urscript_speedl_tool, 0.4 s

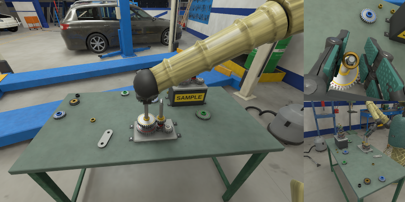R -29 347 529, -7 67 74, 100 0 10, 28. Base. Head -11 35. Camera 584, 0 58 82, 100 0 0

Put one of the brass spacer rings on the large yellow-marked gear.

speedl(in_tool([-0.116, -0.001, 0.103, 0.00, 0.00, 0.00]), a=5)
rq_move(211)
set_base([0.000, 0.000, 0.000])
set_head([0.00, 0.00])
